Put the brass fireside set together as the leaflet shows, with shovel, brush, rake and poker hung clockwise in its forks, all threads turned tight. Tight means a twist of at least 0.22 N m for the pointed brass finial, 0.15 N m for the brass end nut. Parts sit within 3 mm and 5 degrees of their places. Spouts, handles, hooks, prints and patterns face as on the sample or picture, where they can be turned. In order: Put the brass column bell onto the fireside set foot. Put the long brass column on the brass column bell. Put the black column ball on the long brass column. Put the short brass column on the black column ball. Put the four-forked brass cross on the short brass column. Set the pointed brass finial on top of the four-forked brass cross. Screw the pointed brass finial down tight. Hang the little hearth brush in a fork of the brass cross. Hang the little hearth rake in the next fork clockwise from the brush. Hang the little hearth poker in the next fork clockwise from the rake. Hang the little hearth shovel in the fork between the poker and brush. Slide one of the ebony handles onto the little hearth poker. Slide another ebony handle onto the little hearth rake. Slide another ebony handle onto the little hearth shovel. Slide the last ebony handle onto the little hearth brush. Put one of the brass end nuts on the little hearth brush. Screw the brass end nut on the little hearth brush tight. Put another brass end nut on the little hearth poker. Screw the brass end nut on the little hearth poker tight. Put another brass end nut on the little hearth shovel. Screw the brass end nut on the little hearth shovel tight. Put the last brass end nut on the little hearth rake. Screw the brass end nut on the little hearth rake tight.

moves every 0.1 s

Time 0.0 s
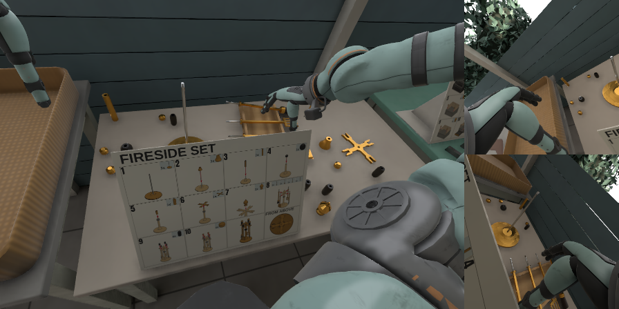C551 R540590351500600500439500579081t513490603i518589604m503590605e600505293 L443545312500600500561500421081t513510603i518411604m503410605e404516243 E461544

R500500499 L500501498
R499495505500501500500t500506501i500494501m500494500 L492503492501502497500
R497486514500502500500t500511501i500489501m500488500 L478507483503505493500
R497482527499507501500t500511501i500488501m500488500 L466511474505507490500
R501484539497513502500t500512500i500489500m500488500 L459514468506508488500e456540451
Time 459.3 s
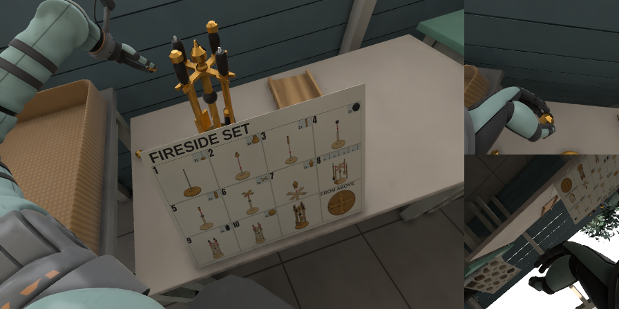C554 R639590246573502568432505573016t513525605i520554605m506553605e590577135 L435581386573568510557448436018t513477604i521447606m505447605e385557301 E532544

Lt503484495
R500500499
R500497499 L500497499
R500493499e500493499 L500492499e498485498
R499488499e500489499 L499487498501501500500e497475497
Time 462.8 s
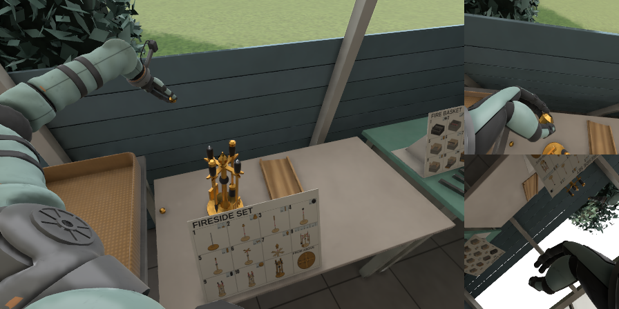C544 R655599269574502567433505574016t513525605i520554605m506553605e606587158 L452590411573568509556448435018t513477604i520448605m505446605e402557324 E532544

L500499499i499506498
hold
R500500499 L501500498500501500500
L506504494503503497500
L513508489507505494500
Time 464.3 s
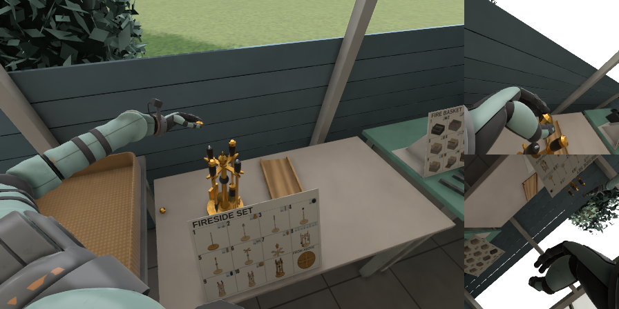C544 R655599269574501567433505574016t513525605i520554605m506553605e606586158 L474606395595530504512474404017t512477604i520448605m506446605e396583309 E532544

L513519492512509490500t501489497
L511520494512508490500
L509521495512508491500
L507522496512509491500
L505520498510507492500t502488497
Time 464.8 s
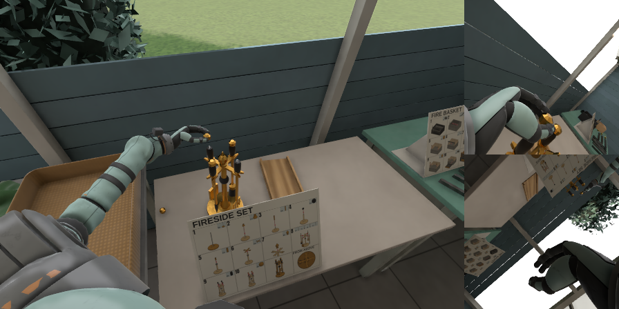C544 R655599269574501567433505574016t513525605i520554605m506553605e606586158 L479615392599513494495492400017t512477604i520449605m506446605e413610301 E532544

L503516499507505494500
L501512499t502487497i498506498m500506498
L500508499t502485496i498507498
L499504500501500500500t502487497
Lt502490497i499506498m499504498
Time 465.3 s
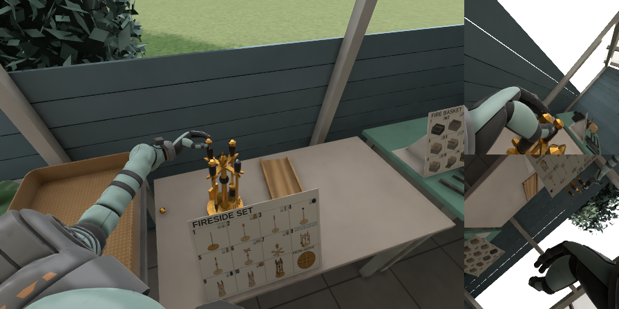C544 R655599269574501567433505574016t513525605i520554605m506553605e606586158 L480620391599508490490499400017t513477604i520448605m506446605e421615301 E532544

L500501500
hold
Lm500504499
hold
L500501500
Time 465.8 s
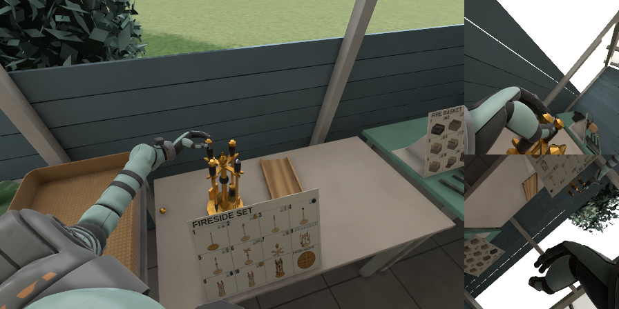C544 R655599269574501567433505574016t513525605i520554605m506553605e606586158 L480620391599508490490500400017t513477604i520448605m505446605e421615301 E532544

L500504500
L500506501
L500506501
L501505500
L500506500t500490497
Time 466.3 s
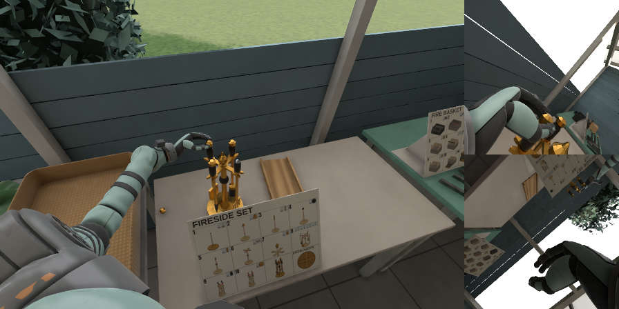C544 R655599269574501567433505574016t513525605i520554605m506553605e606586158 L480623392599508490490500400017t513477604i520448605m505446605e422615301 E532544

L500506500
L500506499
L499505499t501489498m500505498
L499504500
L500501500t501487497i499507498m500506498
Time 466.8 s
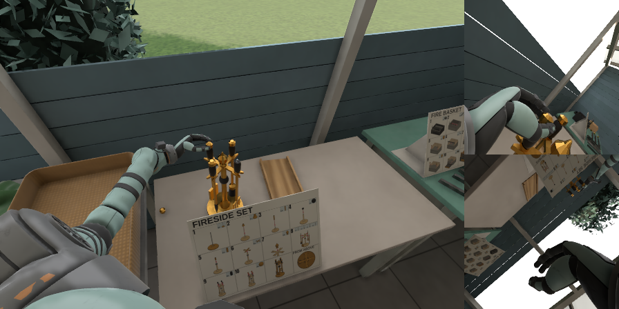C544 R654599269574501567433505574016t513525605i520554605m506553605e606586158 L480624392599508490490500400017t514477604i520448605m505446605e423616302 E532544

hold
L499501500t500487496
hold
hold
hold
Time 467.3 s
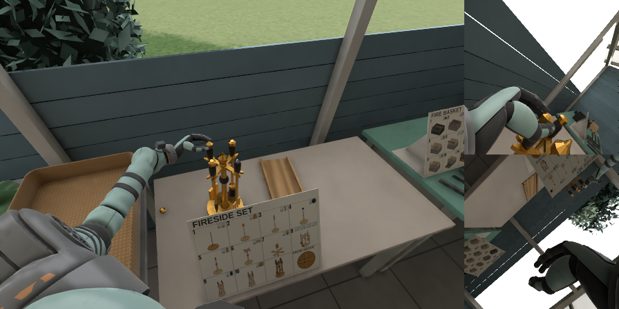C544 R655599269574501567433505574016t513525605i520554605m506553605e606586158 L480624392599508490490500400017t513476604i520448605m505446605e423616302 E532544

Lt500493498i499504499m500504498
Lt500499500i500501500m500501500
Lt500501500i500499500m500499500
Lt500501500i500498500m500498500
Lt500502500i500498500m500498500
Lt500502500i500497500m500497500
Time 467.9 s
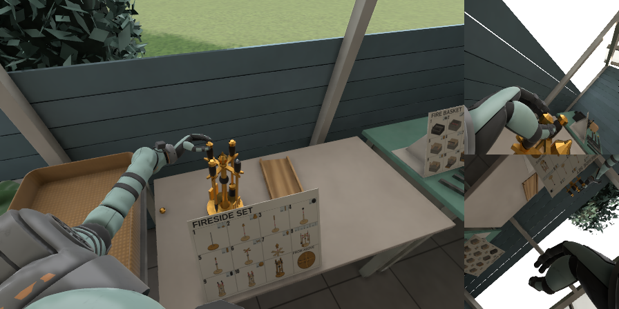C544 R655599269574501567433505574016t513525605i520554605m506553605e606586158 L480624392599508490490500400021t513479604i520446605m506445605e423616301 E532544

Lt500506500i500493500m500494500
Lt500505500
Lt500503500
Lt499500500
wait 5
L500501500
hold
hold
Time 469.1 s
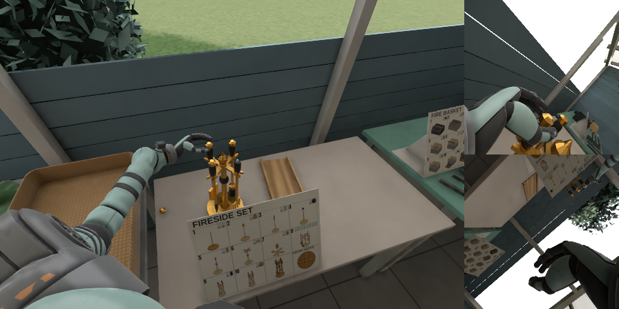C544 R655599269574501567433505574016t513525605i520554605m506553605e606586158 L480624392599508490490500400032t512483604i520439605m506438605e423616302 E532544

L487500501t500502500i500498500m500498500
L475499502500500501500
L475497502500500507500
L480493502501500513500
L485490501502500516500
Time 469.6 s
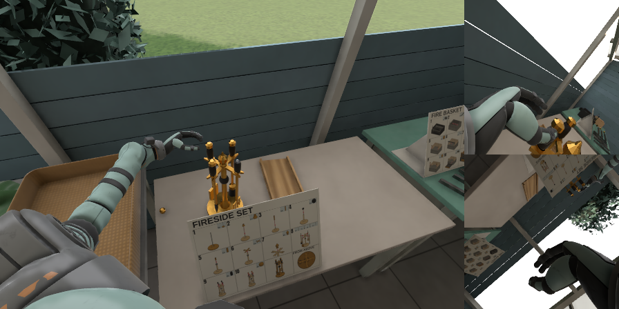C544 R655598269574501567433505574016t513525605i520554605m506553605e606586158 L471623393598518490490499400036t512485604i520437606m506437605e416611302 E532544

L488487500502500518500
L492484499502500519500
L495483499502501519500
L498483499502501519500
L501483499502500518500
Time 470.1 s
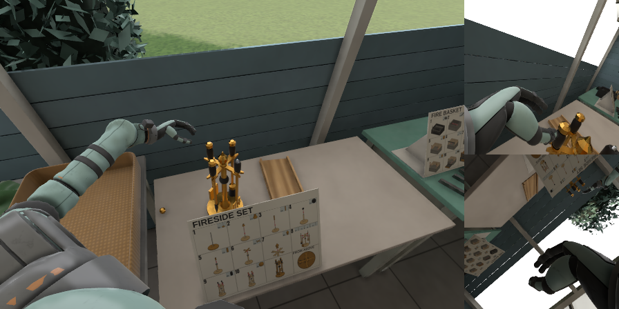C544 R655598269574501567433505574016t513525605i520554605m506553605e606586158 L466615393585552491490500401036t512485604i520437606m506436605e401596305 E532544

L504483499501500518500
L506484499501500519500
L509485499502500519500
L512487499502500519500
L513490499501500518500
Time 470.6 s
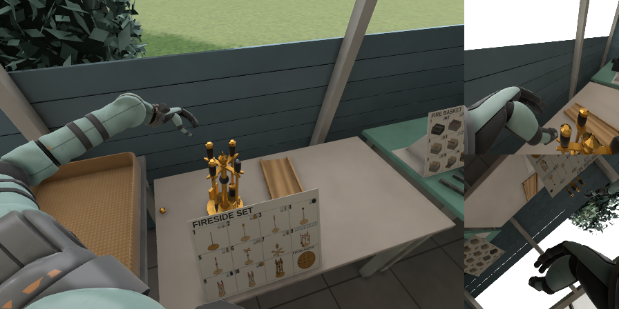C544 R655598269574501567433505574016t513525605i520554605m506553605e606586158 L469608392565576494490500400036t512485604i520437606m506436605e396576313 E532544

L514493499501500518500
L516496498502500519500
L516499498502500519500
L515502499501500519500
L515505499501501518500
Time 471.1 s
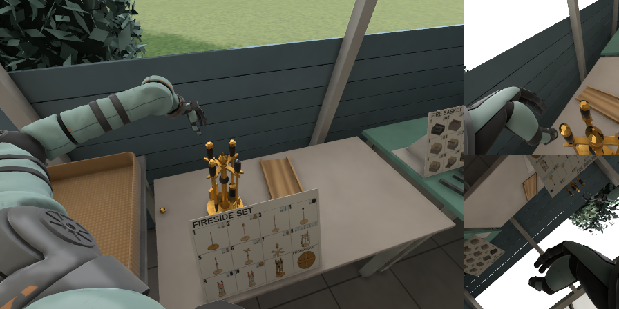C544 R655599269574501567433505574016t513525605i520554605m506553605e606586158 L476606392534594497491500400036t512485604i520437606m506436605e403569323 E532544

L514507499501501518500
L511509499502500518500
L507509499502500515500
L504509499501500511500
L501508499500500506500
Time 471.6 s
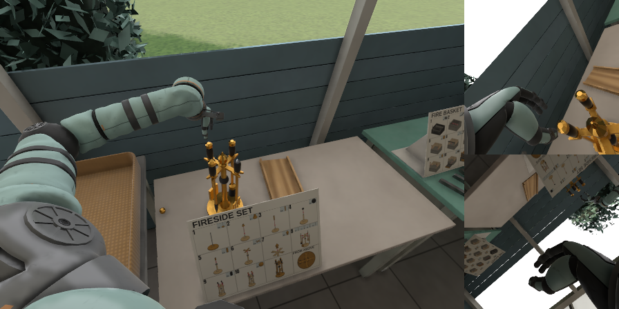C544 R654599269574502567433505574016t513525605i520554605m506553605e606586158 L481610392501600500490500400036t512485604i520437606m506436605e413571330 E532544

L499507499
L499505500
L500503500
hold
hold
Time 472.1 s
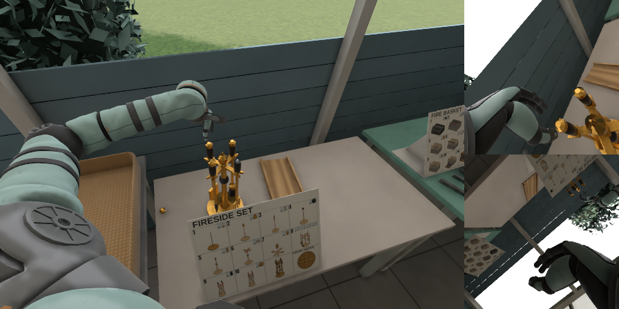C544 R655599269574501567433505574016t513525605i520554605m506553605e606586158 L481612392500600500490499400036t512485604i520437606m506436605e414572331 E532544

L500508499
L499515499
L499519499
L499519499501500500500
L500517499
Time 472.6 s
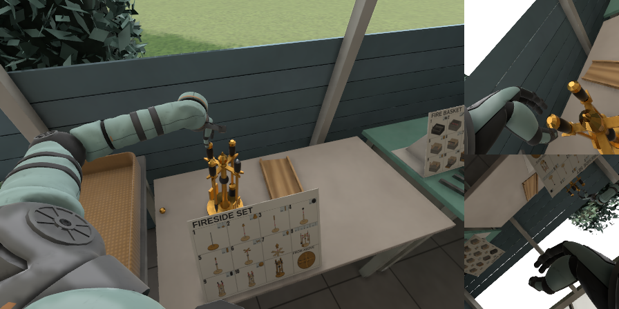C544 R655599269574501567433505574016t513525605i520554605m506553605e606586158 L481620391500600500490500400036t512485604i520437606m506436605e414576330 E532544

L500515499
L500510500
L499504500
hold
hold
Lt500497500i500504500m500503500
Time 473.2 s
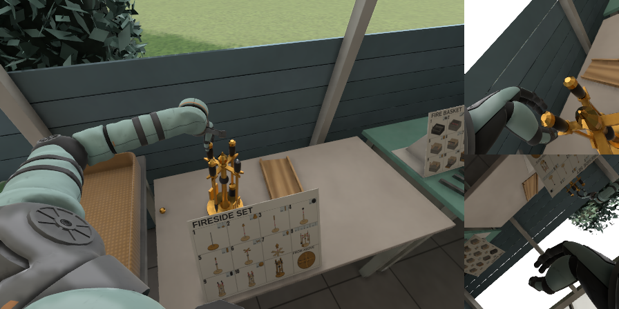C544 R655599269574501567433505574016t513525605i520554605m506553605e606586158 L481623391500600500490500400036t512485604i520437606m506436605e415578329 E532544

Lt500495500i500506500m500505500
Lt500495500m500505500
Lt500495500i500506500m500505500
Lt500496500i500506500m500505500
Lt500496500i500506500m500505500
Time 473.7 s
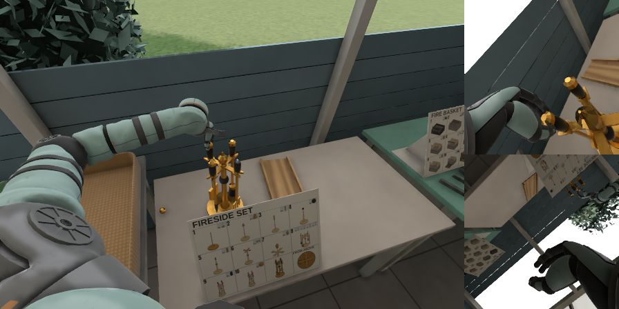C544 R655599269574501567433505574016t513525605i520554605m506553605e606586158 L481623391500600500490500400021t513479604i521445606m506444605e415578329 E532544

Lt500501500i499502500m500506500
Lm500506500
Lt500498499i499504499m500501499
Lt501490498i500506498m500501498
Lt501487497i500506498m500502498
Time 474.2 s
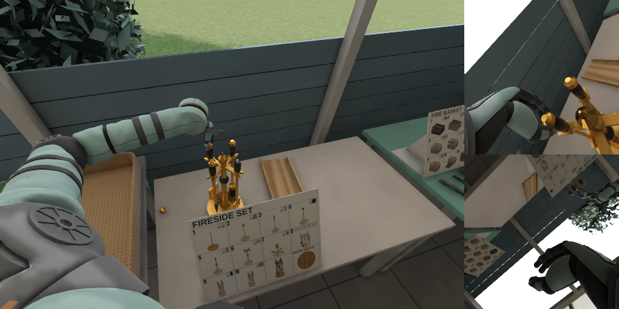C544 R655599269574501567433505574016t513525605i520554605m506553605e606586158 L481623391500600500490500400019t513479604i520447606m506447605e415578329 E532544

Lt501487497i499506498m499504498
Lt501488497i498507498
Li498508498m500505498
hold
Lt502488497
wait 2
Lm499504499
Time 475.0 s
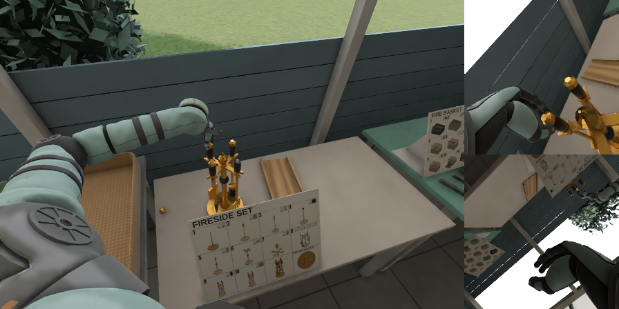C544 R655599269574501567433505574016t513525605i520554605m506553605e606586158 L481623391500600500490500400017t512477604i520447606m506448605e415578329 E532544

L500500499500506500500t502485496i499509497m499505498
L500500499500517500500i499510497m499506498
L500501499500531500500
L499501499499545500500t502484495
L499501500500553500500t502482494i498511496m500506497
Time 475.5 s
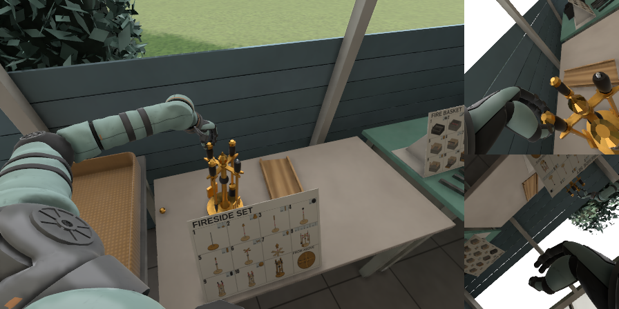C544 R655599269574501567433505574016t513525605i520554605m506553605e606586158 L481623391499600500439499421016t512477604i521447606m505449605e410574327 E532544

L499501501500555499500t502480494i497512496m500507497e504503502
L500500501500555499500t502481494
L501500500500555500500
L501500499500555500500i498513496
L501500498500556500500
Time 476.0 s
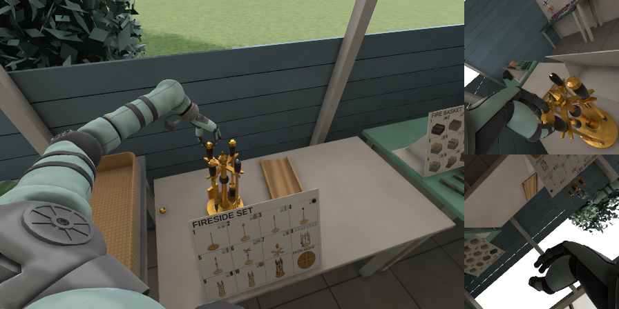C544 R655598269574502567433505574016t513525605i520554605m506553605e606586158 L481623391500600500400500501016t512476604i520447606m505449605e421578332 E532544

L501500499500550500500t501490497i499507498m500504498
L500500499500539500500t501500500i499500500m500501500
L500500499501525501500t500501500i499499500m500499500
L500500499501511501500t500501500i499498500m500498500
L499500499500497501500t499501500i500498500m500497500
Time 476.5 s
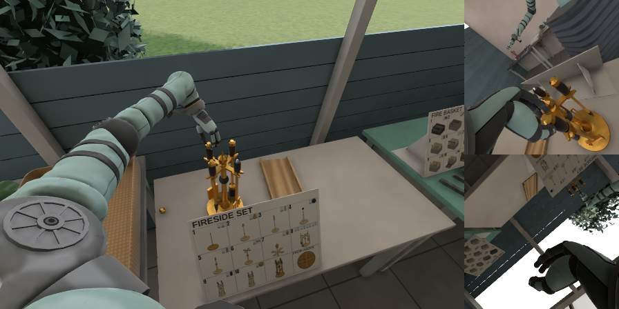C544 R654599269574502567433505574016t513525605i520554605m506553605e606586158 L481623391501600500418501557021t513479604i520445606m505447605e439576340 E532544

L498500499500484501500t499502500i500497500m500497500
L498501499500470501500t500507500i500492499m500492500
L498501499500457500500t500506500m500492500
L499501499500450500500t500503500i500495499
L499501500500447499500i500499500
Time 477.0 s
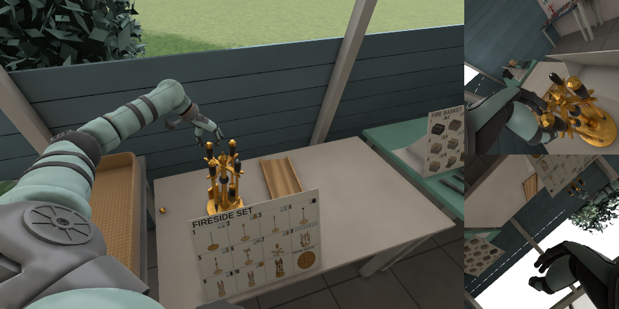C544 R655598269574501567433505574016t513525605i520554605m506553605e606586158 L481623391499600500401499489035t512485604i520437605m505438605e421578332 E532544

L499501500500447499500
L500501499500448499500
L500501498501448499500
L500501498501447499500
L500500500500447499500t500494500i500505500m501504500
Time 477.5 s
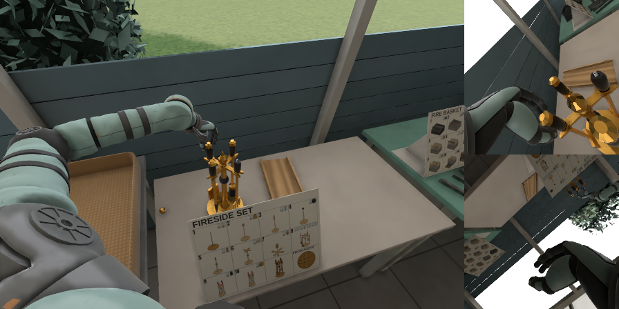C544 R655598269574501567433505574016t513525605i520554605m506553605e606586158 L481624391500600499455499411034t512484604i520438605m505438605e410572328 E532544

L500500501500447500500
L500500501501453500500i500505500m500504500
L500500501501463500500t500495500i500505500m500505500
L500500500500476501500t500496500i500505500
L499501500500490501500t500496500i500505500m500505500
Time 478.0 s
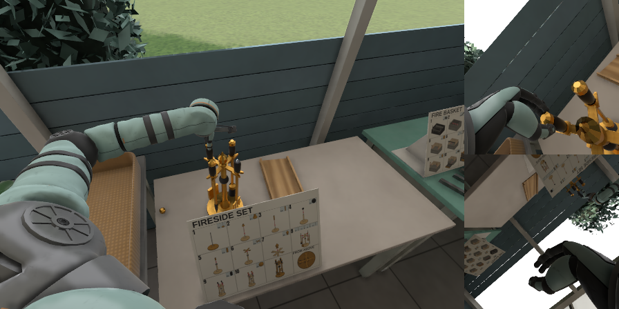C544 R654599269574502567433505574016t513525605i520554605m506553605e606586158 L481623391501600500520500402021t512478605i520445606m506444605e419577332 E532544

L499501500t501497499i500502499m500501499
Lt502489497i499504498m500504498
Lt502481494i498508498m499507497
Lt502480493i498509497m499509496
Li498510497m499510496
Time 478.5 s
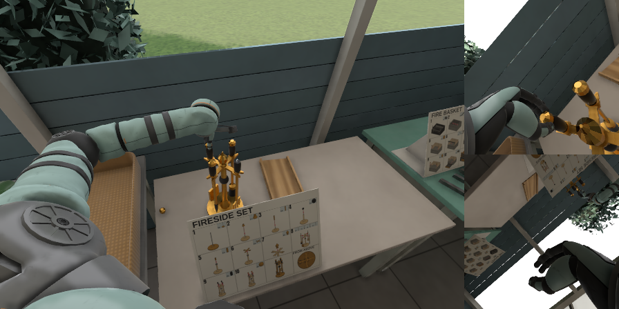C544 R654598269574502567433505574016t513525605i520554605m506553605e606586158 L481623391500600500520500402017t513474604i520446605m505444605e420578332 E532544

Li499511497
hold
L499501499500506500500
L499501499499516500500
L499502499499529500500
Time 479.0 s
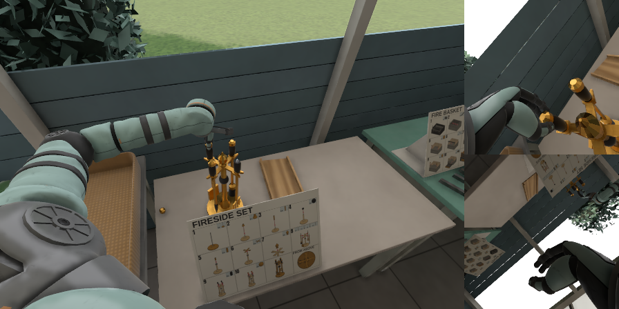C544 R654599269574502567433505574016t513525605i520554605m506553605e606586158 L481624391500600500503500400016t513474604i521447605m504445604e417577331 E532544

L499502500499543500500
L499502499500551500500
L499502500500553499500
L499501500500553499500e496497498
L499501501500552500500
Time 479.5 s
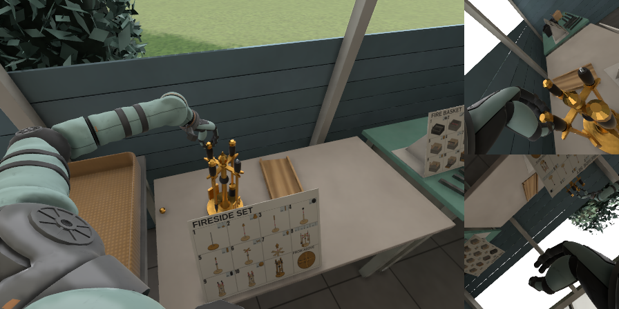C544 R655598269574501567433505574016t513525605i520554605m506553605e606586158 L481624391499600500421499439016t514474604i521447605m504445604e410572328 E532544

L500501501499552500500t499482494
L500501500499553499500
L500501500499554499500
L500501500500554499500
L501501500500548499500t499491498i499505499m501504499
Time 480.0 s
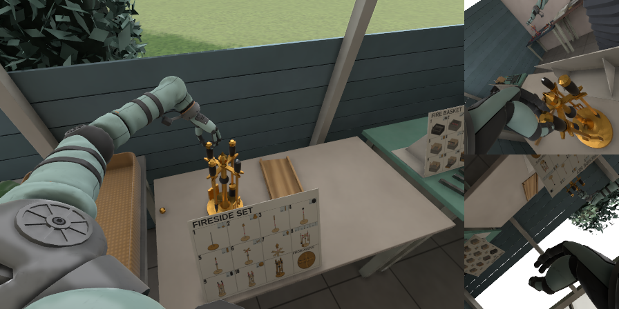C544 R655599269574502567433505574016t513525605i520554605m506553605e606586158 L481624391501600500405501533016t513475604i521447605m504445604e426577336 E532544

L501501499500537500500t501500500i499500500m500501500
L501501499500523501500t500501500i500499500m500499500
L500501499500510501500t500501500i500498500m499498500
L499501499500497501500t499501500i500498500m500497500
L500501500500484501500t499502500i500497500m500497500
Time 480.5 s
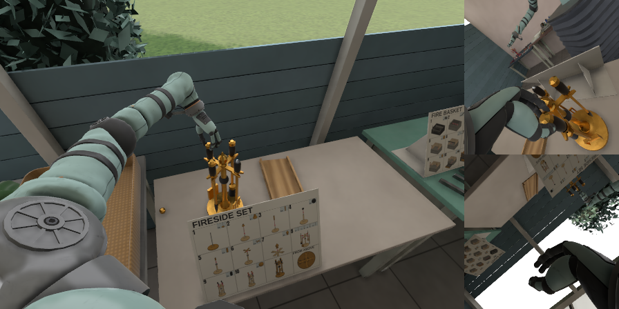C544 R654599269574502567433505574016t513525605i520554605m506553605e606586158 L481624391500600500415500552022t514478605i521445606m504443605e437575340 E532544

L500501500500470500500t499507500i500492500m500494501
L499501499500458500500m501495501
L498500499500451500500
L499500499500448500500t500502500m501499500
L500501499500447499500i499500500
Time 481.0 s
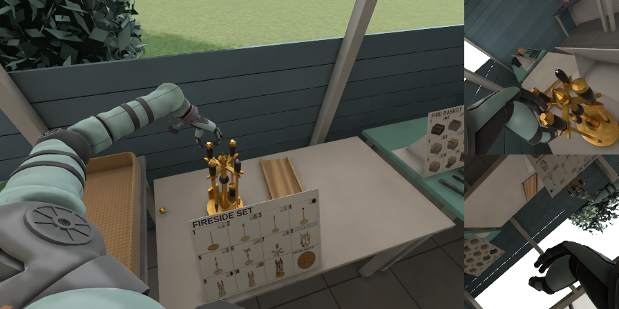C544 R655598269574501567433505574016t513525605i520554605m506553605e606586158 L481624391498600499404498471034t513484605i521437606m505438605e417576331 E532544

L500501499501447499500
L500501499501448499500
L501501499500448499500
L501500500500448500500
L500500501501447500500
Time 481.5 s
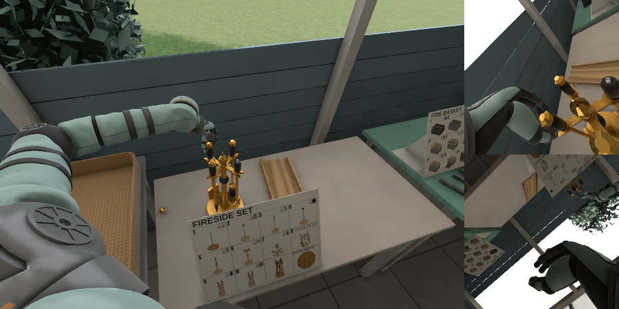C544 R655598269574501567433505574016t513525605i520554605m506553605e606586158 L481624391500600498471498404034t513484605i520438606m505438605e411571329 E532544

L499501501501447500500t500494500i500506500m500505500
L499500500501447501500
L500500500500453502500i500506500m500505500
L500500500500464501500t500495500i500506500m500505500
L500501500500477501500t500496500i500506500m500505500
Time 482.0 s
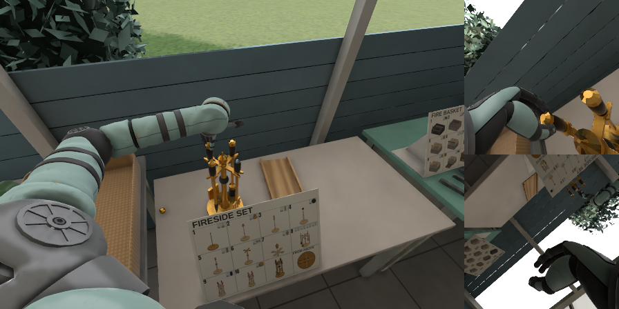C544 R654599269574502567433505574016t513525605i520554605m506553605e606586158 L481624391501600500551499414021t513478605i520445606m505444605e425578335 E532544

L499501499500490501500t500496500i500501500m500505500
L499501499t500497499i500504499m500502499
Lt501488497i499507498m500504498
Lt502485495i499509497m500506497
L499501500500506500500
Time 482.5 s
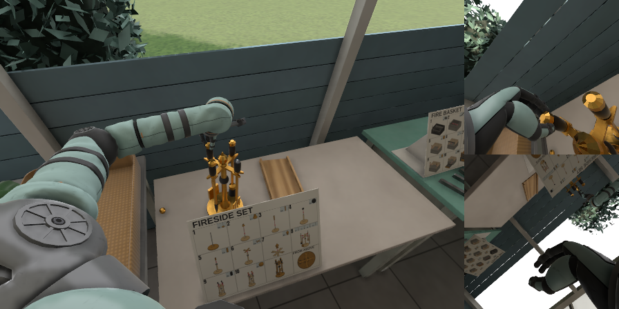C544 R654599269574502567433505574016t513525605i520554605m506553605e606586158 L481624391500600500554500416017t513476604i521446606m505446605e428578336 E532544

L499501500500516500500t502485495i498510497m500507497
L499500499500529500500
L499501499500542500500t501484495
L499501499500550500500t501483495i498511497m499507498
L500501499500553500500t501481494i498512496m499508497
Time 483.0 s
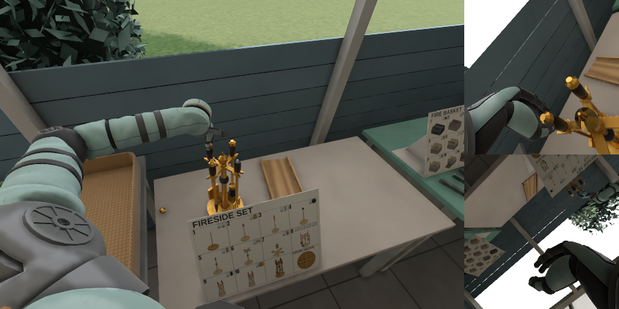C544 R655598269574501567433505574016t513525605i520554605m506553605e606586158 L481624391499600500486500401017t513476604i520446606m505447605e416574331 E532544

L500501499499553499500t501480494i498513496m500509497
L499501500499553499500
L499501500500552499500t501481493m500509496
L499501500500552499500
L499501501499552499500
